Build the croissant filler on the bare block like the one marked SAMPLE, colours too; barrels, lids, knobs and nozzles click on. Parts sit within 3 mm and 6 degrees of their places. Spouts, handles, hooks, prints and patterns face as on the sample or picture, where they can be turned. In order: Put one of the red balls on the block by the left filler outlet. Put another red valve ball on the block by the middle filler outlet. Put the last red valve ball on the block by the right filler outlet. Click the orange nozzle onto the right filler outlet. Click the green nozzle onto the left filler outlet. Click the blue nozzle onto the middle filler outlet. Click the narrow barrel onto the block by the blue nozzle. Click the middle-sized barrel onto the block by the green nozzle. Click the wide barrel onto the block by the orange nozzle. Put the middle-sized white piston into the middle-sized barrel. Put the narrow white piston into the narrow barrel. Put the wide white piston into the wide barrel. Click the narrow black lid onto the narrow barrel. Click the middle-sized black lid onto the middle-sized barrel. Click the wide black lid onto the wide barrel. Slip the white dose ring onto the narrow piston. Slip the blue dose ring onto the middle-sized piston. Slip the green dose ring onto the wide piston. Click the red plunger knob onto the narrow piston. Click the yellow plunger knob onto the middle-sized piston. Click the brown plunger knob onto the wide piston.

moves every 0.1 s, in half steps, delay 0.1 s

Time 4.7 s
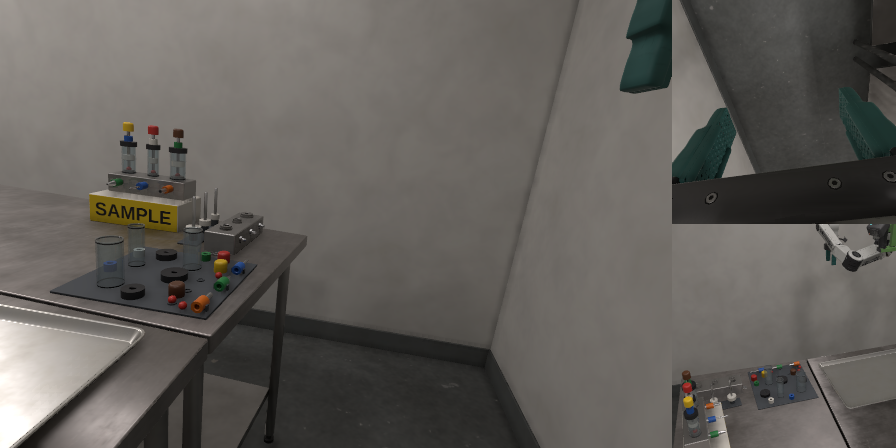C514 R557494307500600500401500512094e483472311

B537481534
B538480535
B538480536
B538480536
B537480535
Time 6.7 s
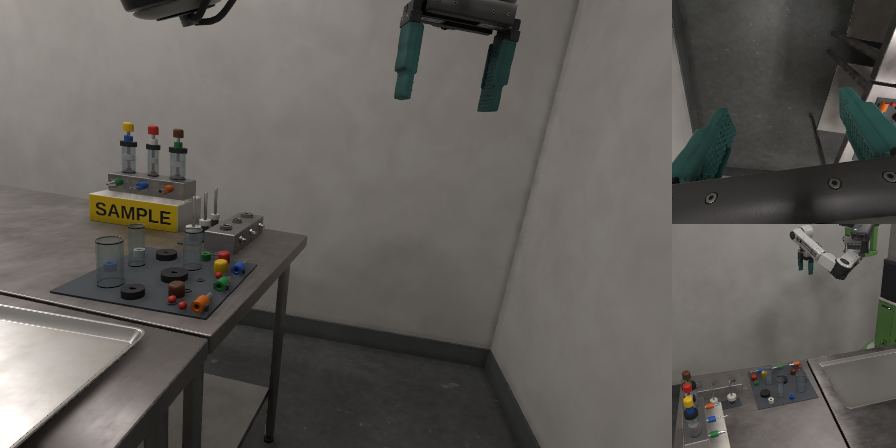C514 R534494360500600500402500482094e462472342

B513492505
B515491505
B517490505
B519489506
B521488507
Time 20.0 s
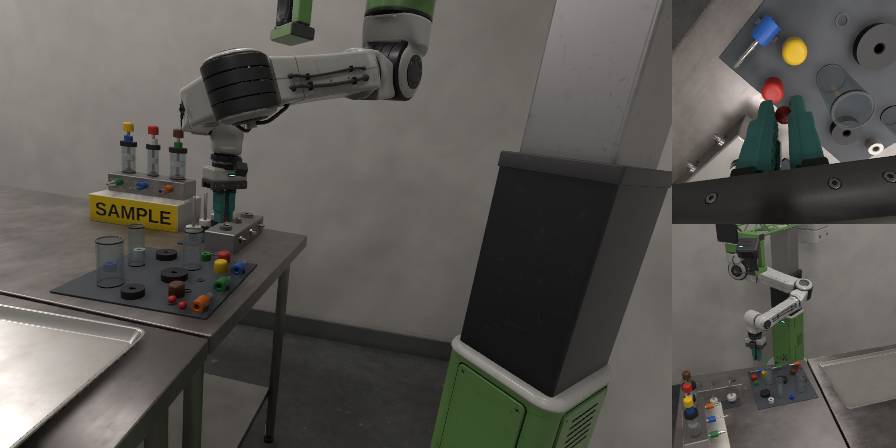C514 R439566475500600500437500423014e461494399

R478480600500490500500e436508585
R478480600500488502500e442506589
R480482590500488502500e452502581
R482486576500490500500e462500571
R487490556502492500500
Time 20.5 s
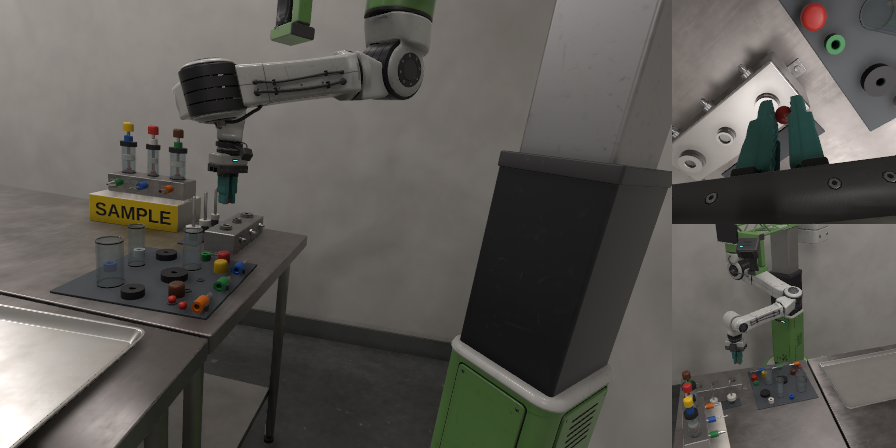C514 R433561500500600500445500417014e446495421

R493492536
R498494518
R498498508
hold
hold
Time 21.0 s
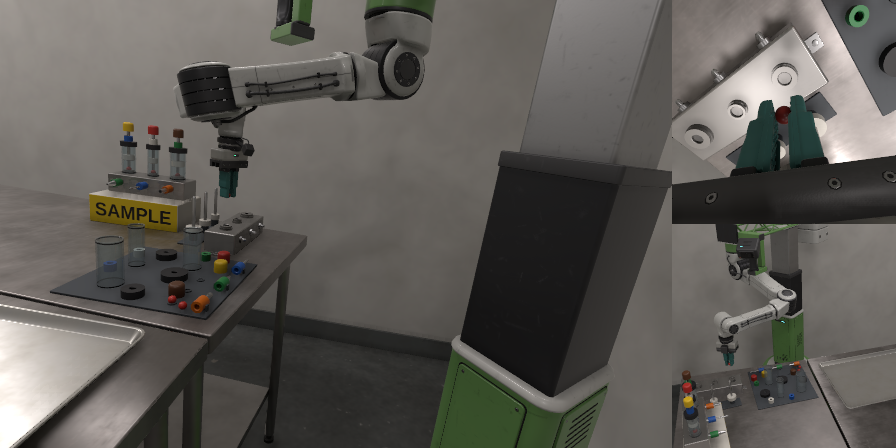C514 R431560507500600500447500415014e444495425

hold
R502514498
R502532498
R500554500
R500568500e508532506
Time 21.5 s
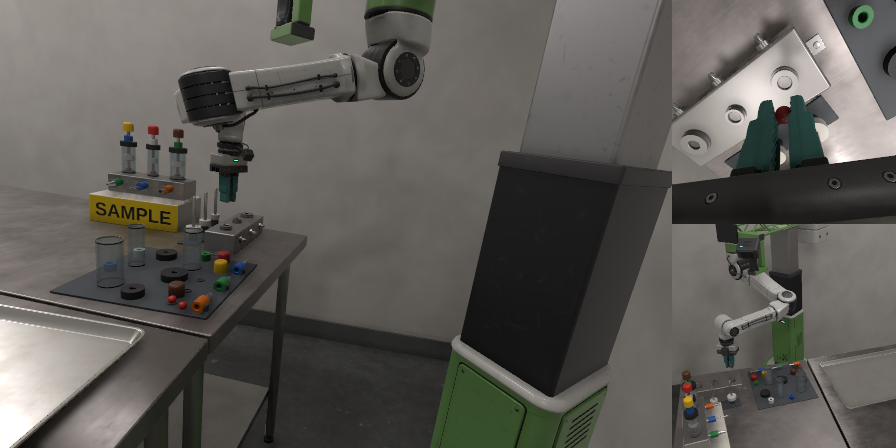C514 R431566507500600500447500415014e446499425

R500570500500498500500e508530508
R500560500
R500542500
R500526500
R500512498
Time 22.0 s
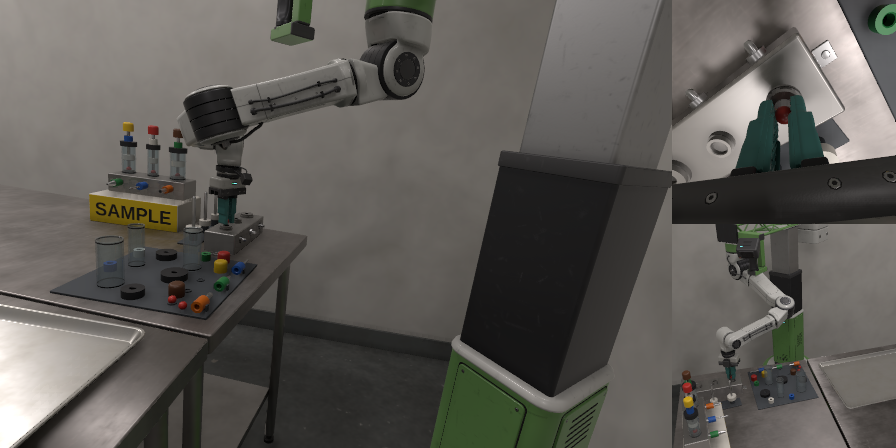C514 R431580507500600500448500415014e447506427

hold
hold
R500500500500500500513
hold
hold
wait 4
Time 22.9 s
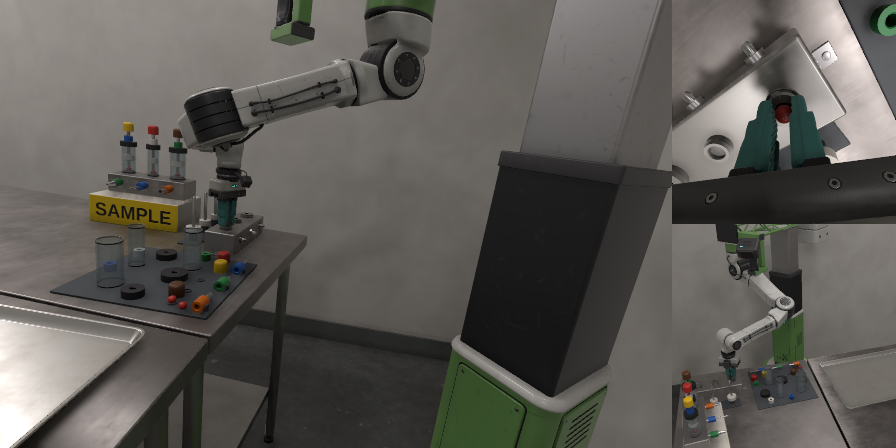C514 R431580507500600500448500415025e448506427

hold
R500490498
R500476498
R500462490
R501454474498502500500
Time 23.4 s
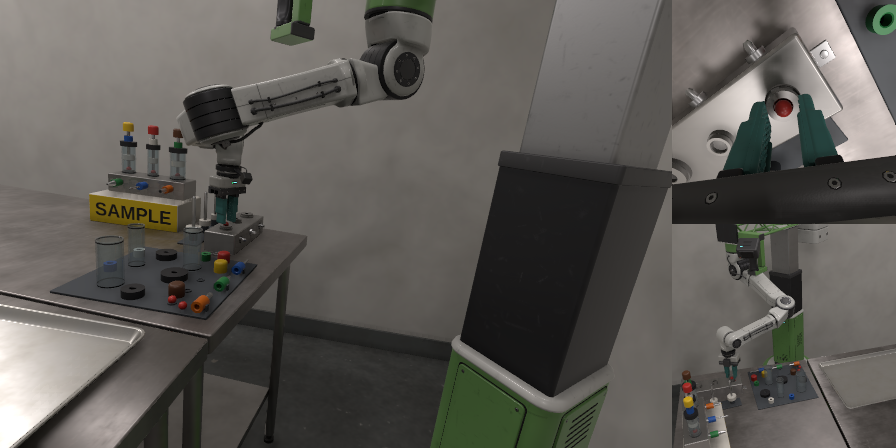C514 R431576506500600500448500415027e447504425

R501460450500506500500
R502474426500510500500e523472432
R502488406500514500500
R502490396500518500500
R502490392500520500500
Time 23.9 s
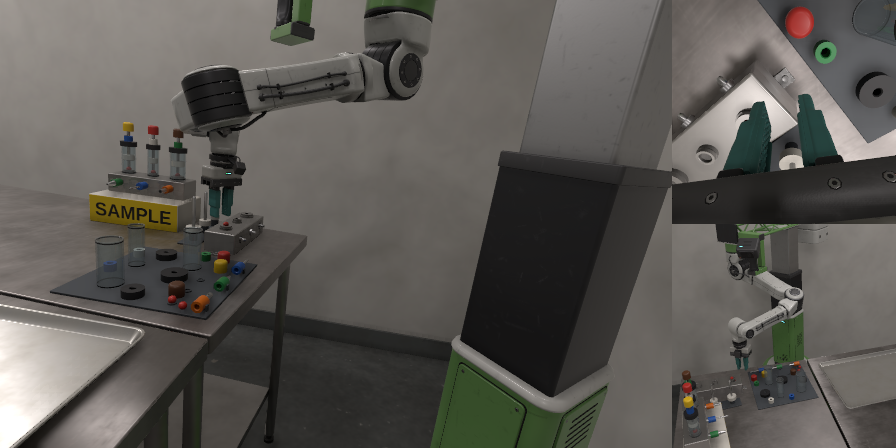C514 R432570486500600500439500421027e455497407

R502490390500520500500
R502492390498522498500e562466421
R500490390498522500500e564462427
R500496390500522500500e567466433
R502504390500522500500e573480440
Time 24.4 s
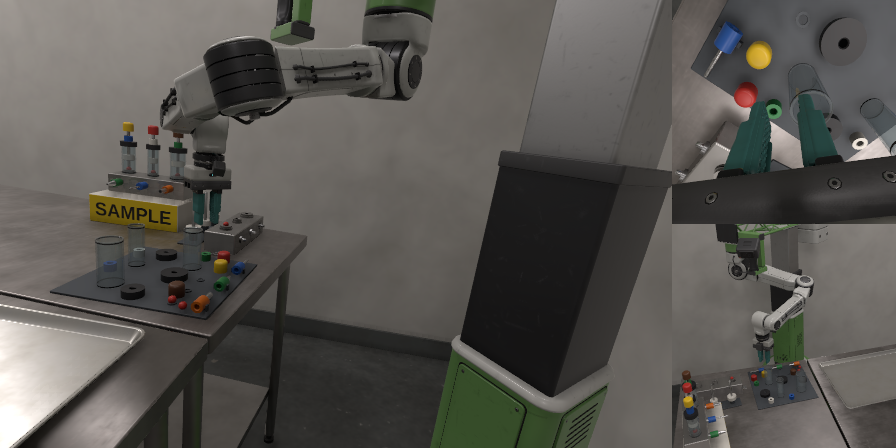C514 R432568456500600500425500434027e472489387

R500514390500522500500e571486450
R502524392500522500500
R500534396500522500500
R502544402498522500500
R502548412498520500500
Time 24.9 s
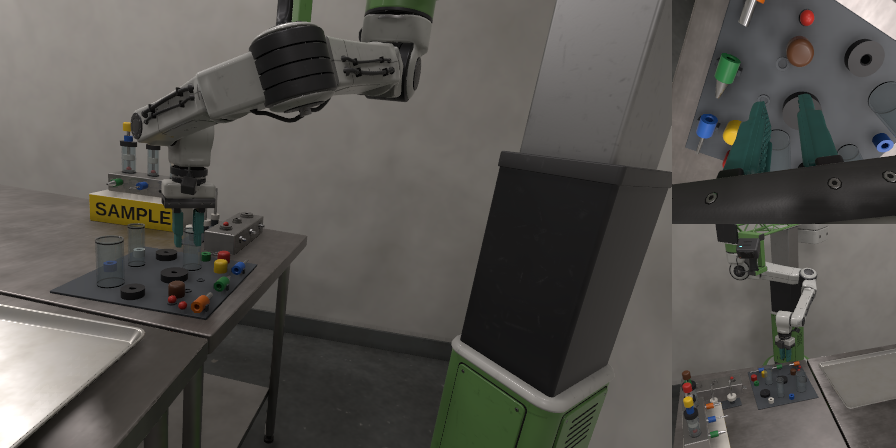C514 R433575428500600500413500451027e490488376

R500544426500518500500
R499534446500514500500
R501522466500508500500
R500510482
R500504492
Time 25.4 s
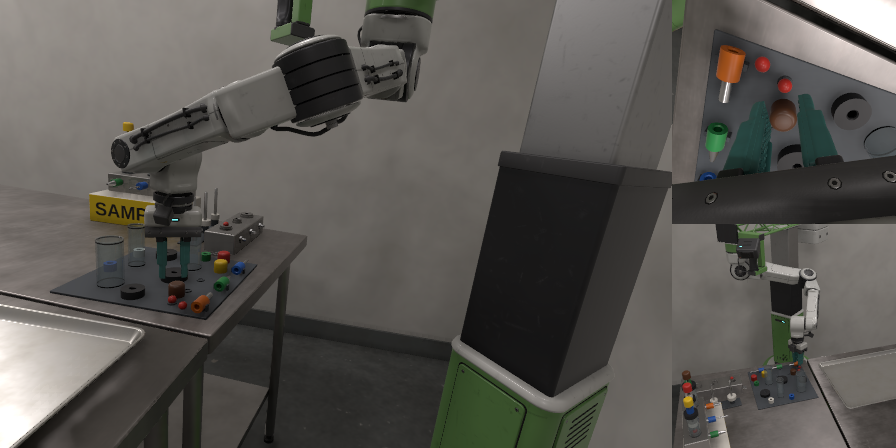C514 R433583415500600501408500460027e496491374

hold
hold
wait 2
R500514500
R502530500500502500500e494512506
R502548500
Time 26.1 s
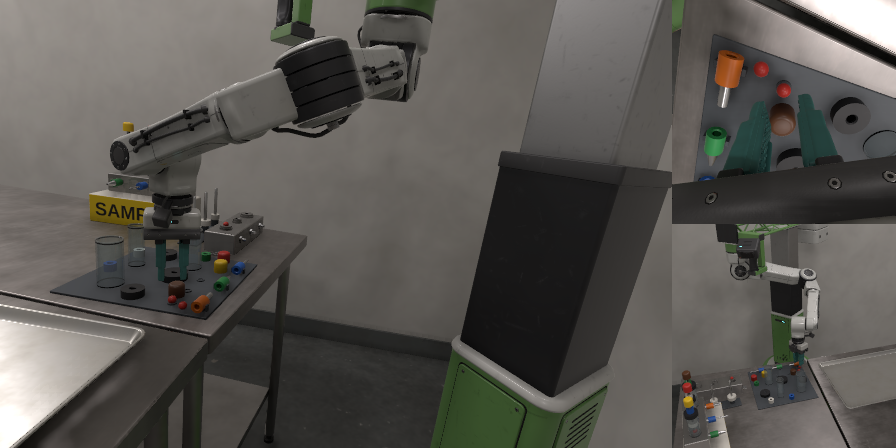C514 R433585415500600500408500460027e496493374

R500554500
R500546500
R500528500
R500512500
hold
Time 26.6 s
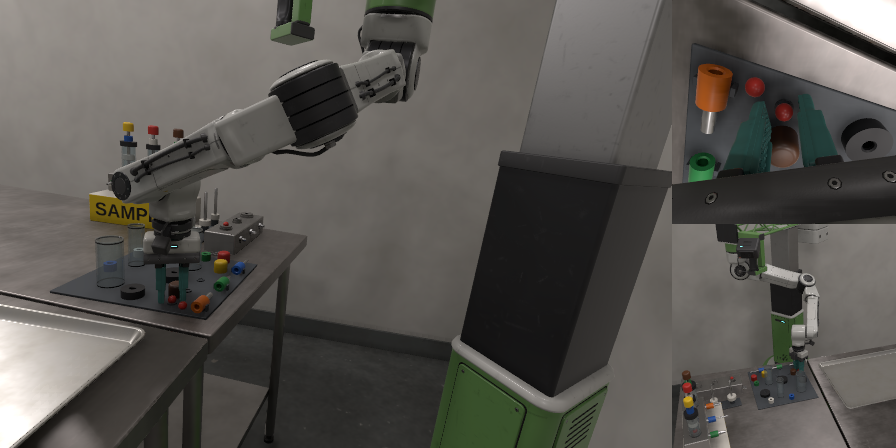C514 R433596415500600500408500461027e495499377

R500500500
hold
hold
R502500500500500500482
hold
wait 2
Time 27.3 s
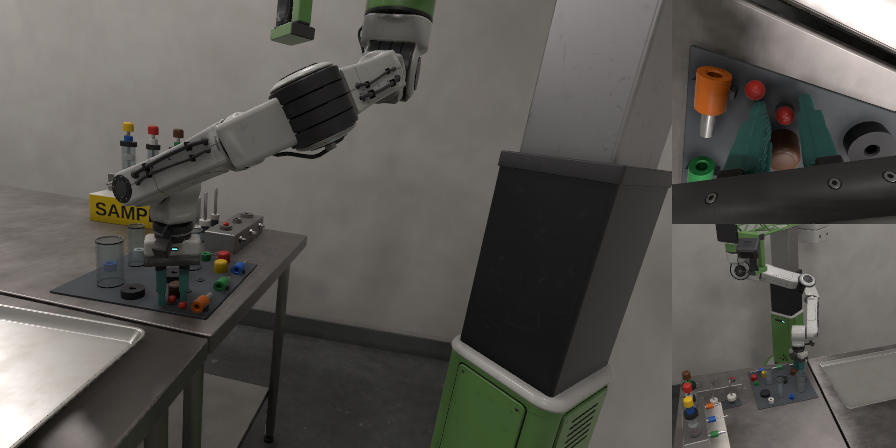C514 R433596415500600500408500461023e495499377

hold
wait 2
R500500502500500500494
R500490502
R500474500
R500448500500498500500
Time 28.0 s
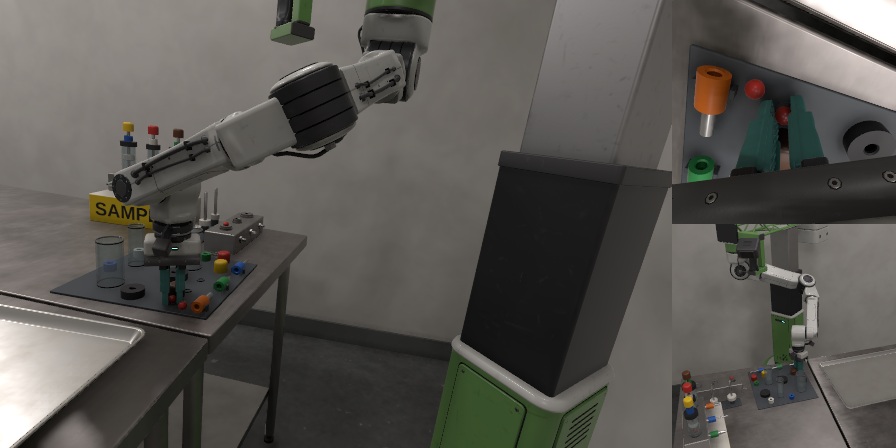C514 R433595415500600500408500461014e495497376

R500418504
R500400518500496500500e496436486
R501398538500492500500
R501414562500488498500
R500438586500486498500
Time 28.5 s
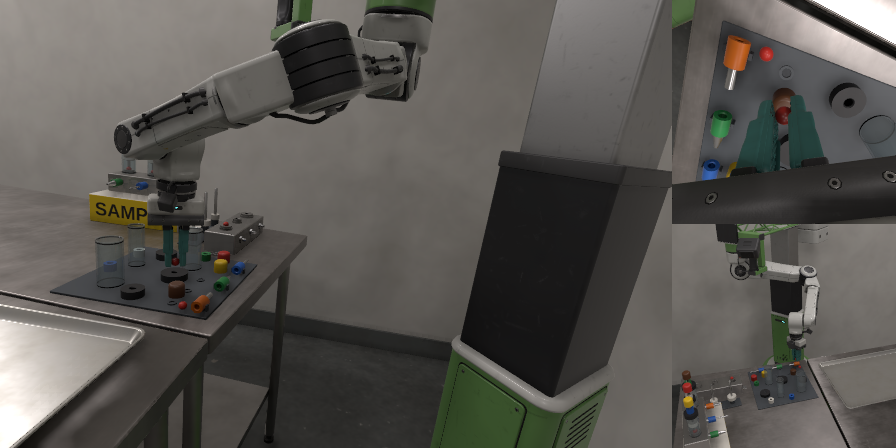C514 R433572421500600500410500456014e493484374

R502462602500486500500
R502480610500484500500
R502492614500482500500e425510542
R502496614500482500500
R502500614500482500500
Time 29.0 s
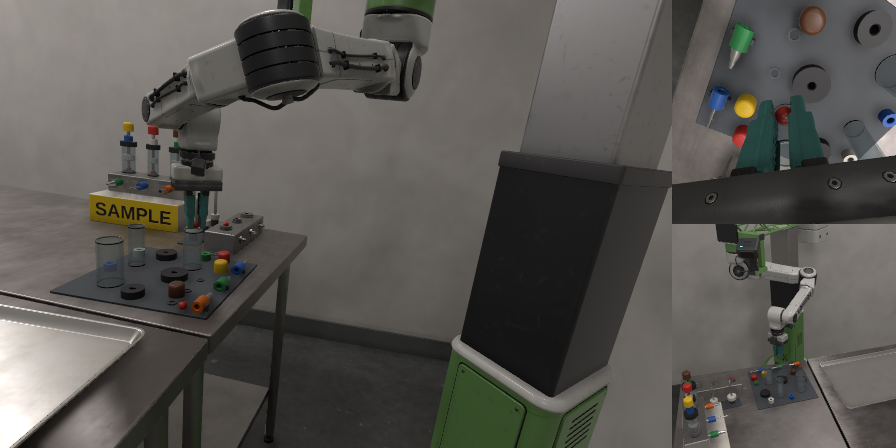C514 R433565449500600500417500444014e475485384

R502502614502482500500
R502504614502482500500
R502506612500480500500
R504508612500480500500e432524587
R502508612500482500500e436518591
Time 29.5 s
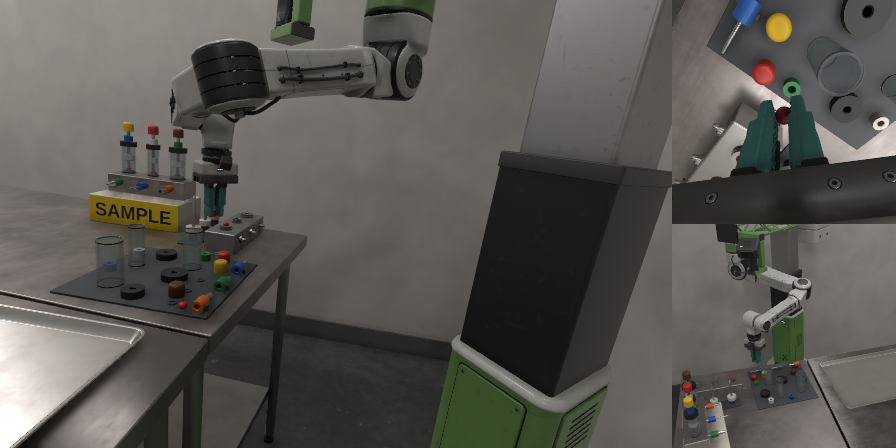C514 R433566479500600500428500430014e456493404

R502508612500482500500
R502508612500482500500
R502508612502482502500
R502508612502484502500
R502508604500486500500e472514595
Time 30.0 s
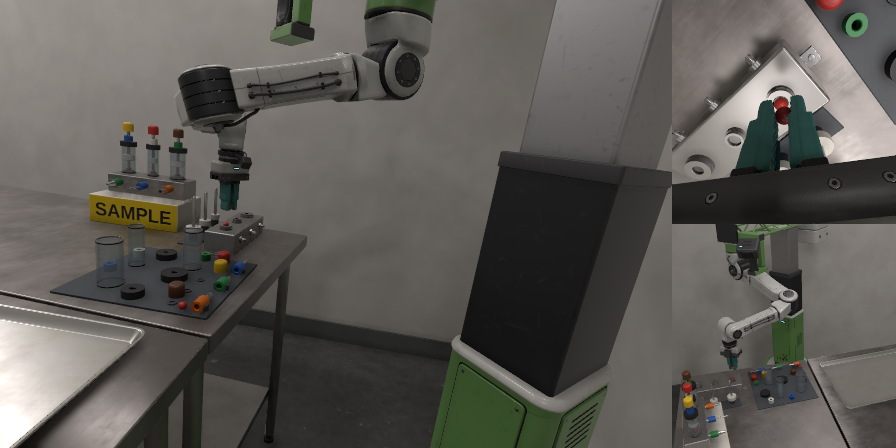C514 R434568509500600500441500419014e444499430

R502506588500490500500e478506586
R501504566500492502500
R501502544502494502500
R501500524
hold
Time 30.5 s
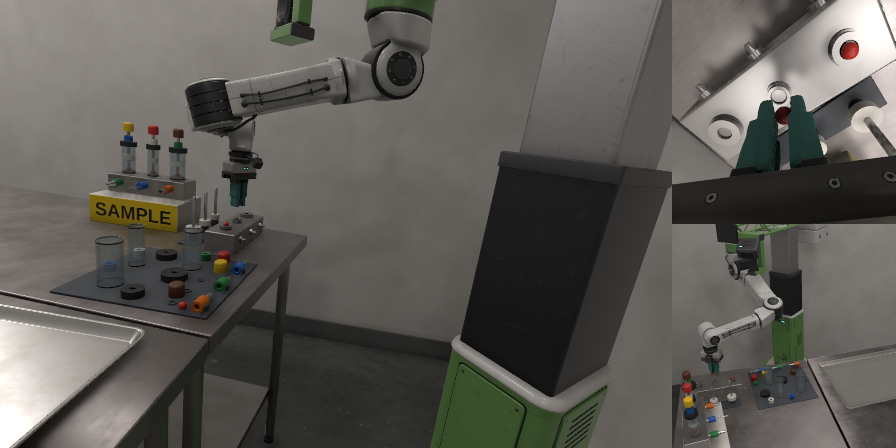C514 R434570527500600500448500415014e440501446

hold
R500500500
hold
R500502500
R500512498
R500524498
R500538500
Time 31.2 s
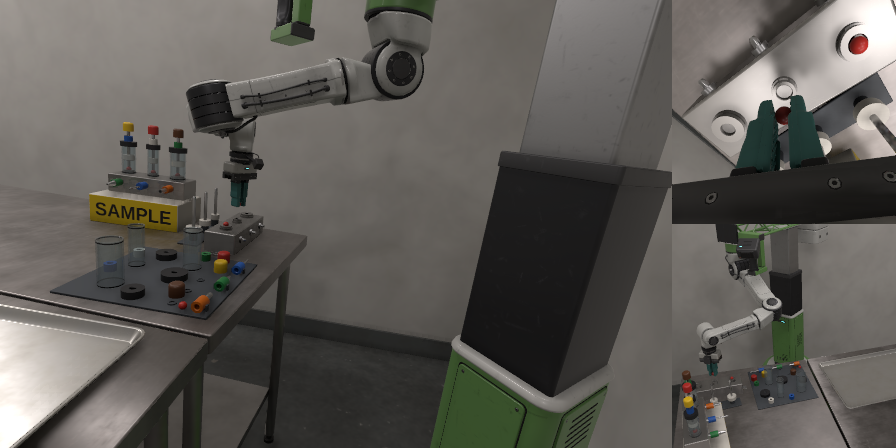C514 R434572528500600500447500415014e441502446

R502544500
R500536500
R502524500
hold
hold
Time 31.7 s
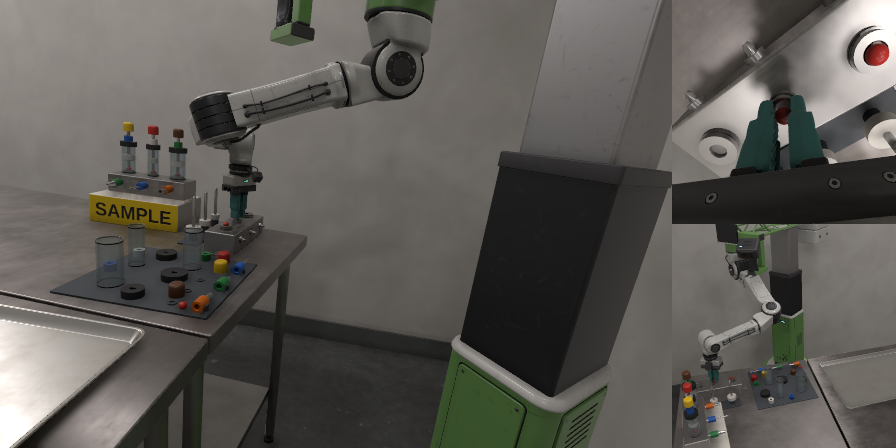C514 R434580528500600500447500415014e442507446

hold
hold
R500500500500500500513
hold
hold
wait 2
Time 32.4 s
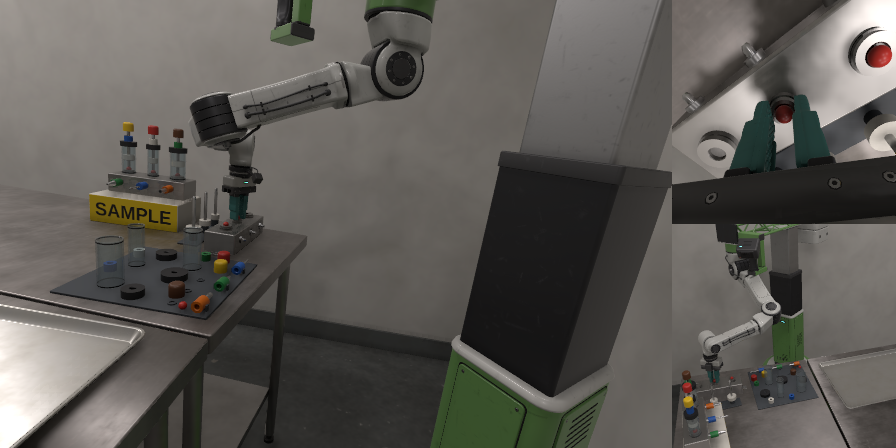C514 R434580528500600500447500415027e442507446

hold
R500496500
R500482498e494484500
R500468496
R500458480500498500500
R503456462
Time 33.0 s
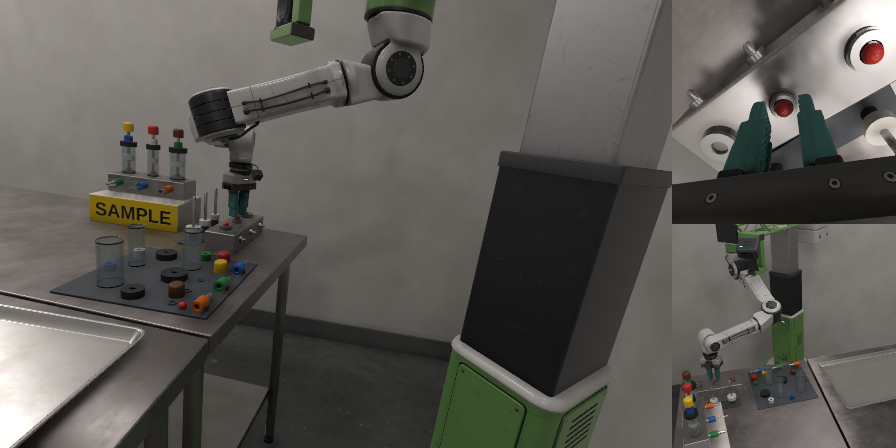C514 R434576527500600500447500415027e441503444

R501466436500496500500
R502484414498492498500
R502492398498488498500e528492405
R504492392500486500500e536486397
R504492388500484500500e544486395
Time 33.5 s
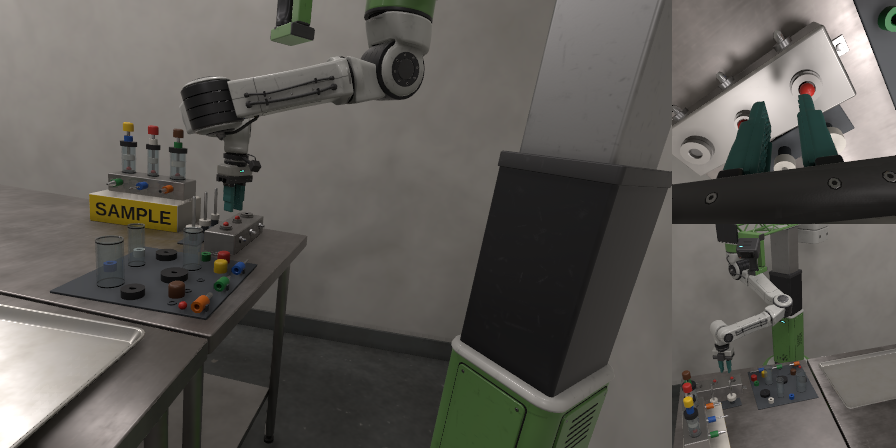C514 R435570506500600500454500411027e447500422

R504492388500482500500e552488399
R504492388500482498500e560490403
R504492388500482498500e564484409
R504492388498482500500
R504494388498482500500
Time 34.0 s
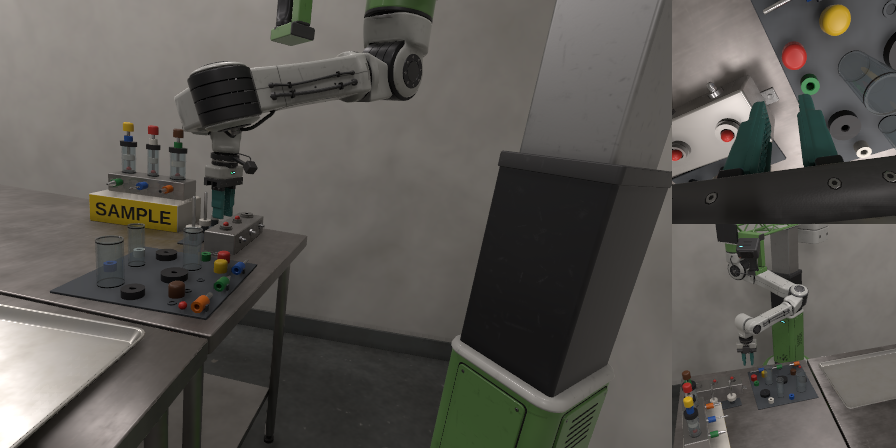C514 R436568476500600501469501405027e463496396

R502496390500482500500
R502500388500480500500
R504508388498480500500e579484442
R504518390498482500500e579488450
R502526394500482500500e577494458
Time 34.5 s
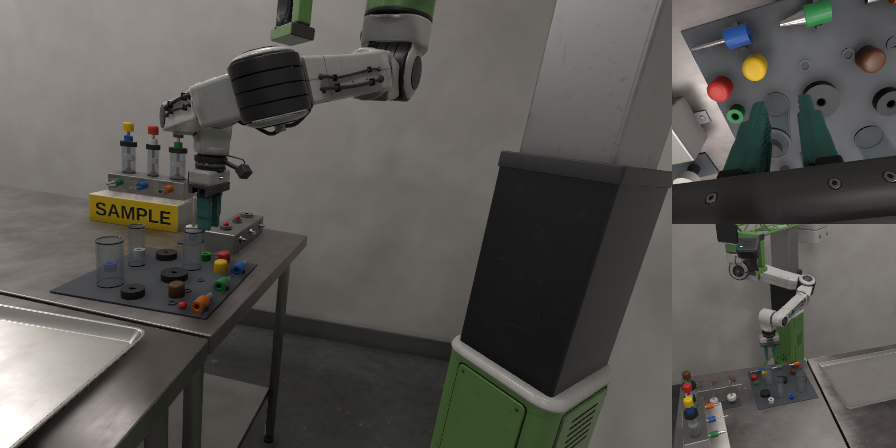C514 R437568447500600500486500401027e485493379

R502534394500482500500
R504540396500482500500
R504544402500484500500
R504542416500486500500
R501534432498490500500
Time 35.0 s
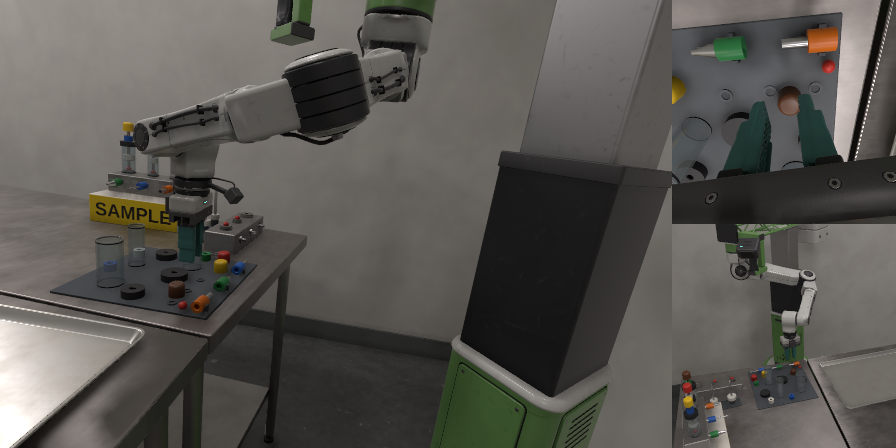C514 R438578420500600500501500400027e503496373

R501522452498494500500
R501514470500496500500
R500506486
hold
hold
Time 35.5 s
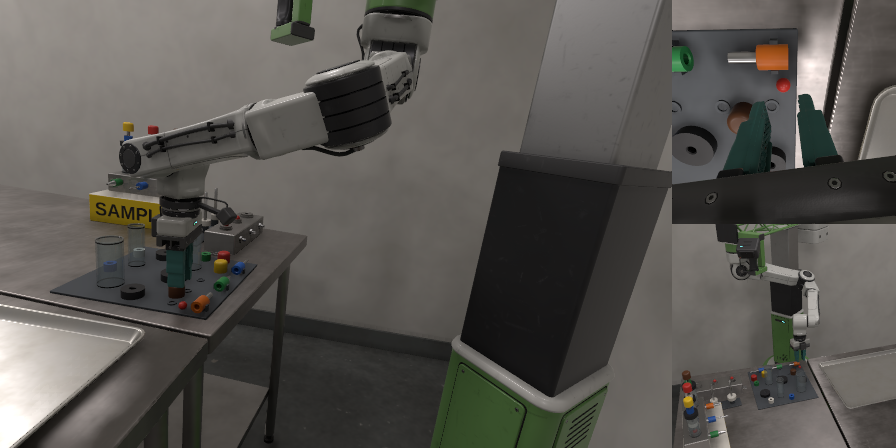C514 R438583411500600500506500400027e506497372

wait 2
R500514500
R500530500
R500548502
R500554502e492528512
R502546500e492520510
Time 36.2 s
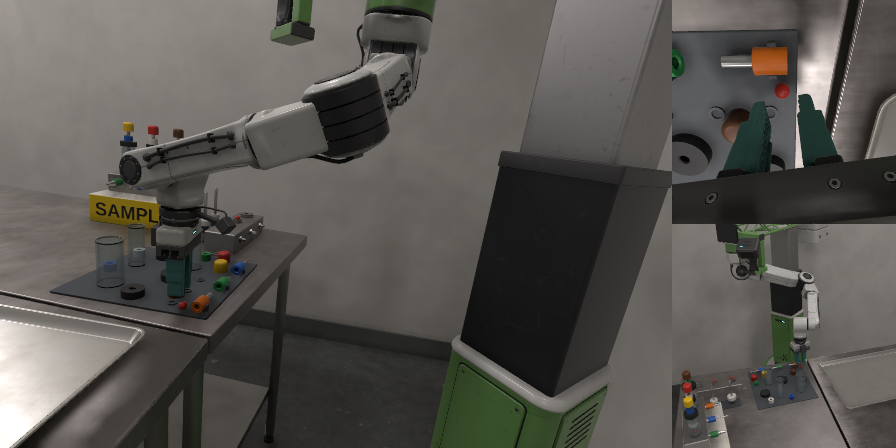C514 R438590411500600500506500400027e505502374

R500528500
R500514500
hold
hold
hold
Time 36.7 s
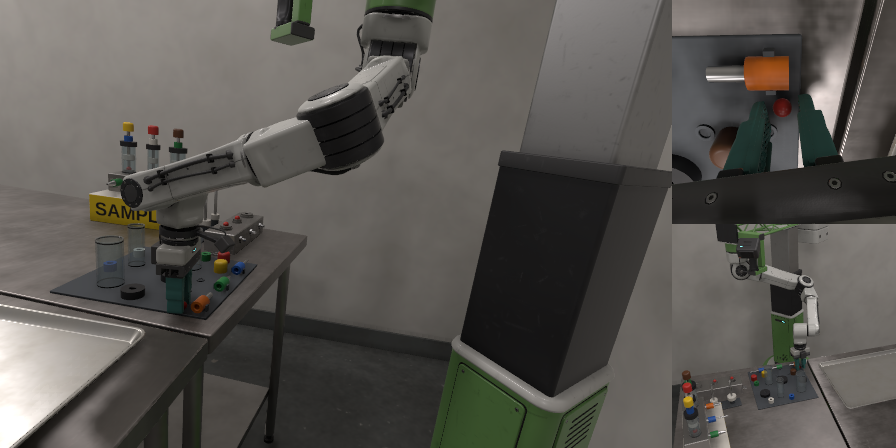C514 R438596411500600500506500400027e505504375

R500498500500500500482
hold
hold
hold
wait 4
R502492500500500500494
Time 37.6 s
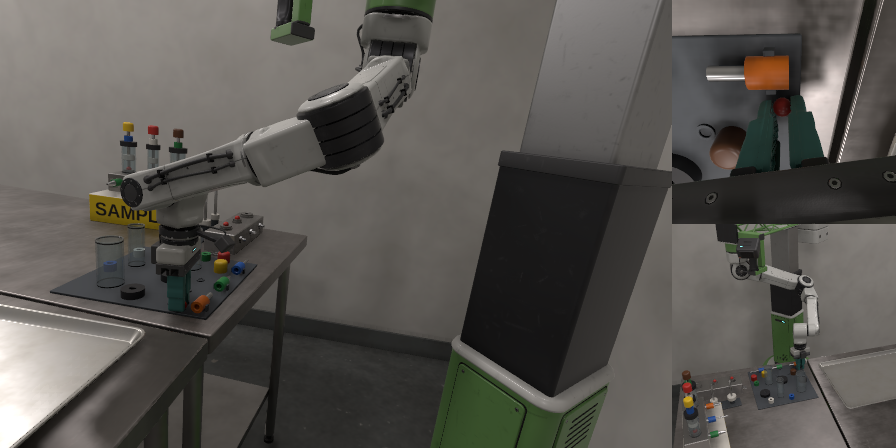C514 R438596411500600500506500400014e505504375

R502476500
R498450504
R496422516
R493412536
R489420562
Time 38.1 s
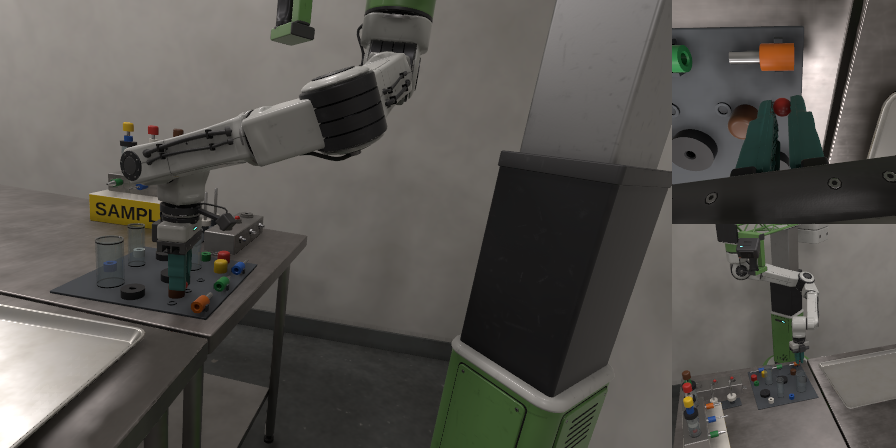C514 R437581414500600500506500400014e504497373

R482438584e442474511
R478458598
R478472606
R478476608500500500500
R480478608
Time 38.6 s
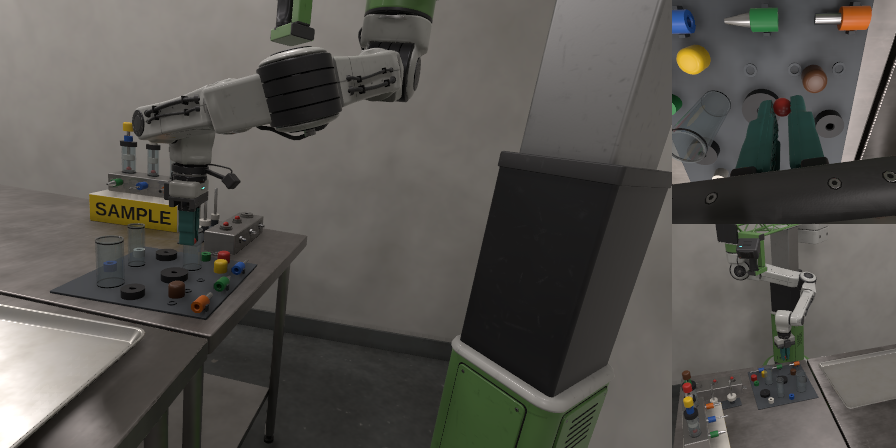C514 R432570440500600500506500400014e486494379

R484480608e419504552
R486484610e419502558
R490488610
R496494610
R502496610
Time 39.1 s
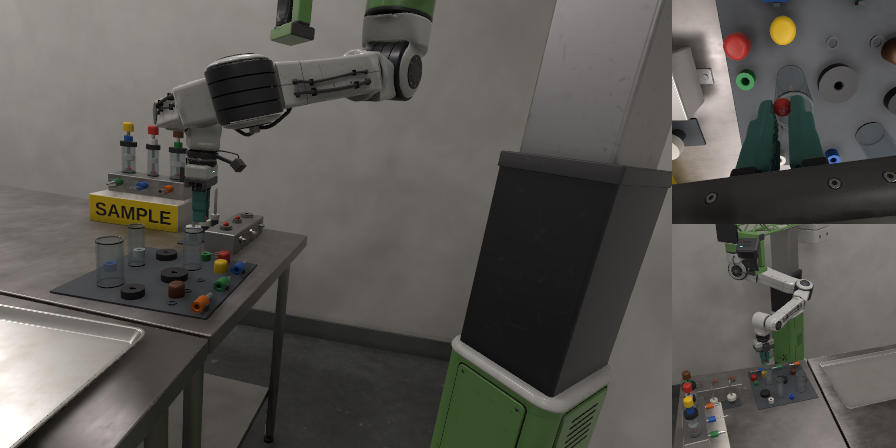C514 R428566469500600500506500400014e465497395

R506500610e436514579
R508504610e440512583
R510506610e446516589
R510506610e452518593
R510504610e456512595
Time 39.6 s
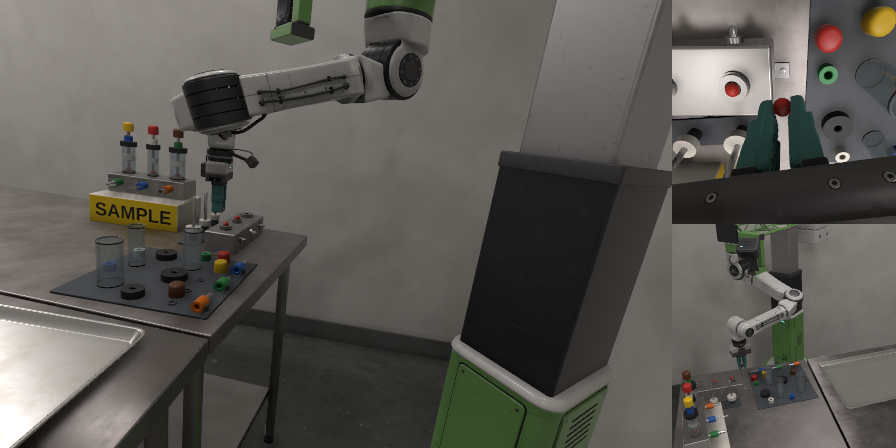C514 R430567498500600500506500400014e449501418

R510504610e460508599
R510506610
R510506610
R512504610
R510504608
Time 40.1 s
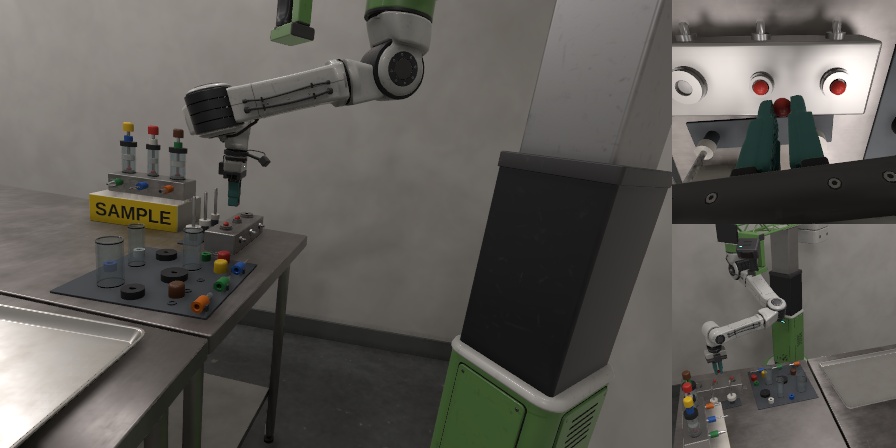C514 R433569527500600500506500400014e441503446

R510506600e492500598
R508504586e496496584
R505502564e499494562
R503500540
R502500522
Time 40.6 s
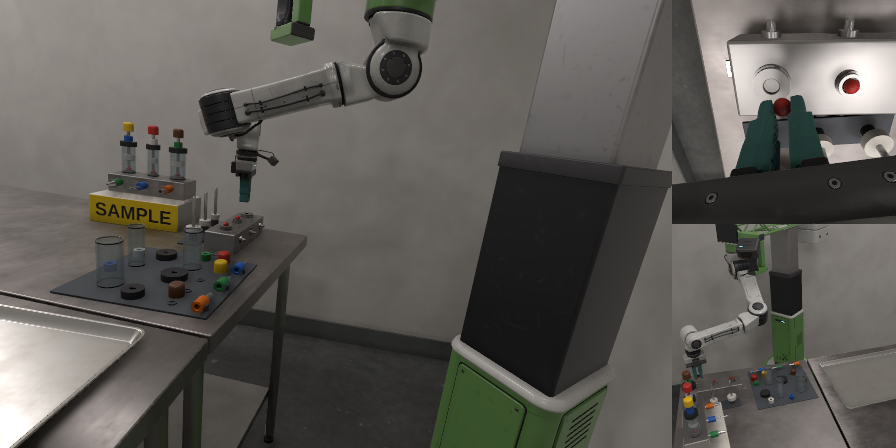C514 R435570547500600500506500400014e440503465

hold
R502500502
hold
hold
R500512498
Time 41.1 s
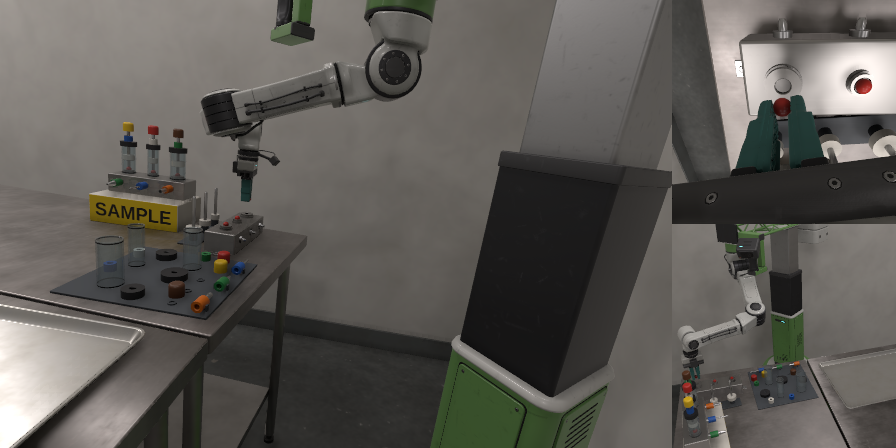C514 R435570549500600500506500400014e440503467

R498526500
R498538500
R500542500
R500536500
R500524500
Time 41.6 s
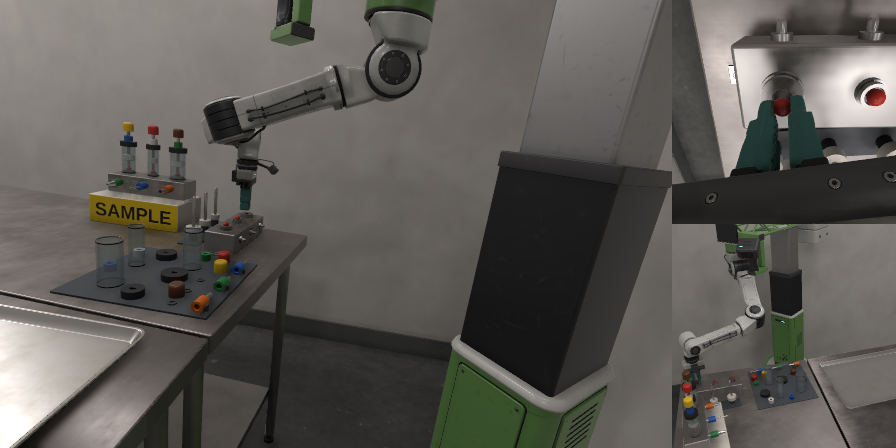C514 R435579549500600500506500400014e442508467

hold
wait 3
R502500500500500500521
hold
hold
hold
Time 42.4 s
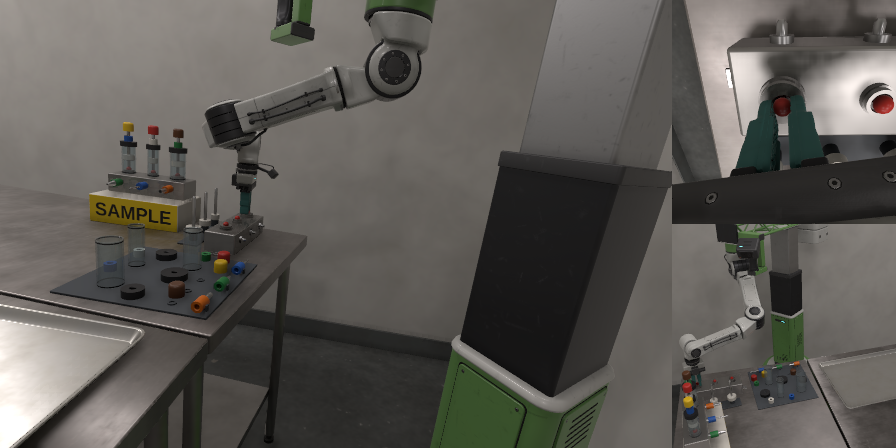C514 R435580549500600500506500400014e443509467

hold
hold
hold
hold
R500496500
R500482500
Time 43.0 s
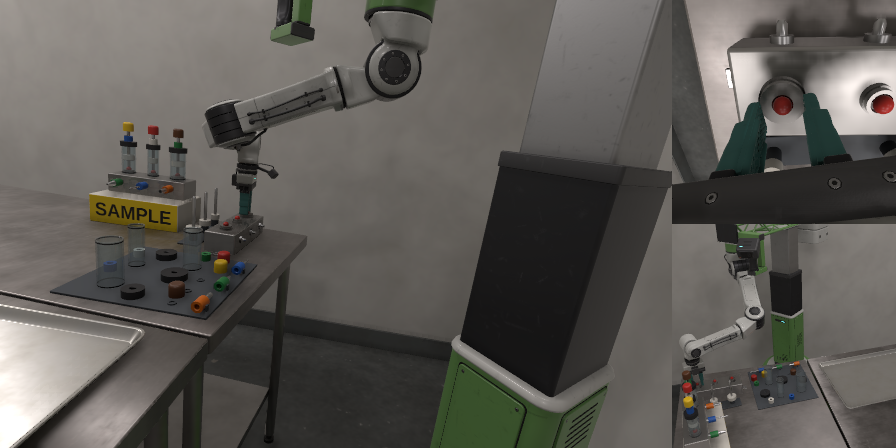C514 R435580549500600500506500400035e443508467

R500466496
R500450482500498500500e486470480
R503446466500496500500e487472464
R505464442500490500500e493488442
R508488422500484500500e502504422
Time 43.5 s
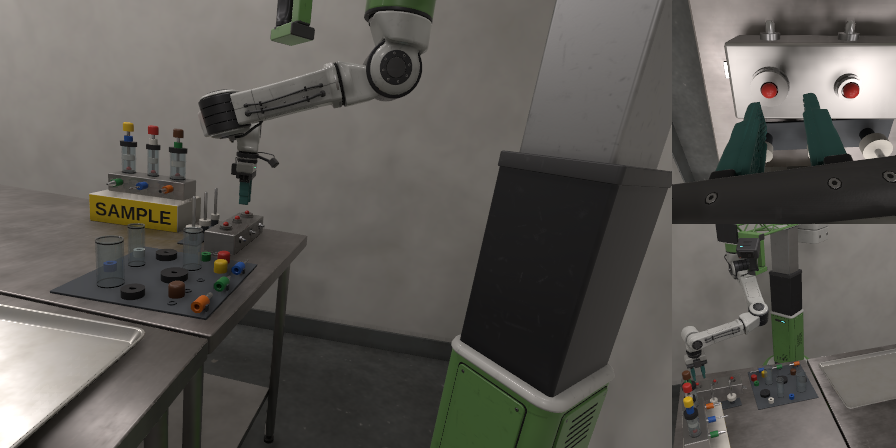C514 R435570542500600500510500400035e440504459

R510504404500478500500e512514406
R512512392498474500500e520516396
R512514388498468498500e528516391
R512514388500464498500e536516391
R512512388500462500500e544514391
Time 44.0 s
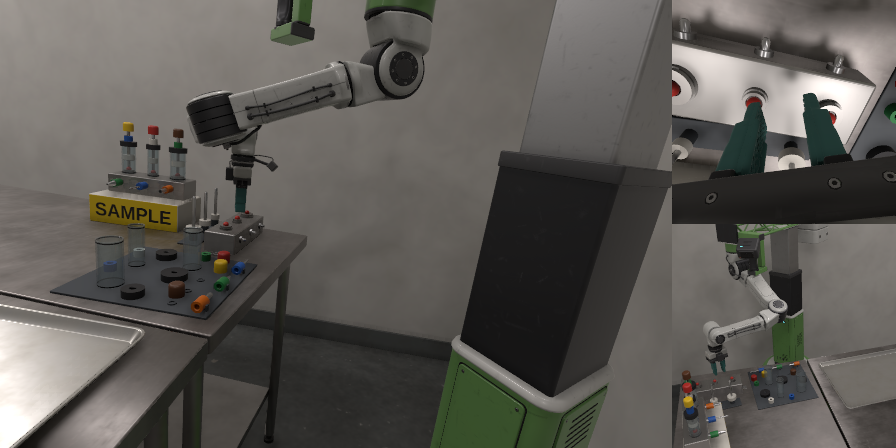C514 R438572514500600500535500406035e446508432

R512512388500462500500e552512395
R512512386498460500500e560512397
R512512386498460500500e566508401
R512512388500462498500e572504406
R510512388500462498500e578500410
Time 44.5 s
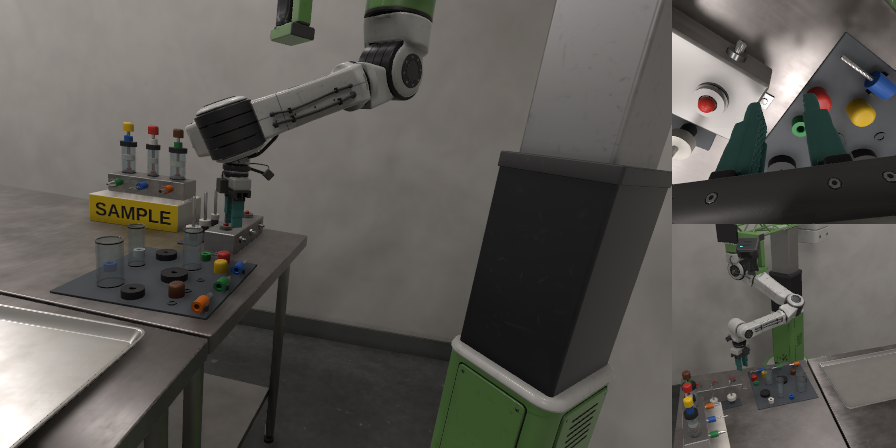C514 R441576484500600500566500425035e463510404

R510512388500462500500e584498418
R512512388498462500500
R512512386498460500500
R512512388500460500500
R512512388500462500500e593490446
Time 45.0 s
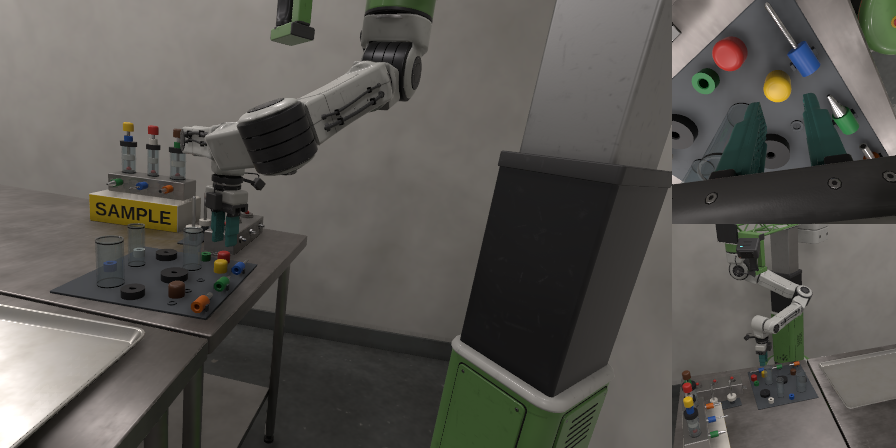C514 R444579454500600500588501453035e488510384

R510514388500462498500e589486454
R510512388500464498500e587486462
R512512390498470500500e583488470
R510510404498476500500e571490478
R508508420500480500500e554490485
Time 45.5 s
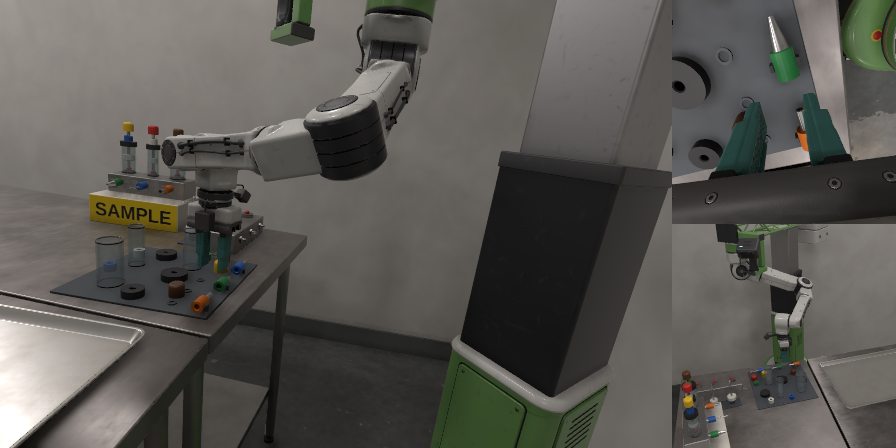C514 R448582426500600500598500481035e510507375

R505506444500486500500
R505504466500492500500
R500502486
hold
hold
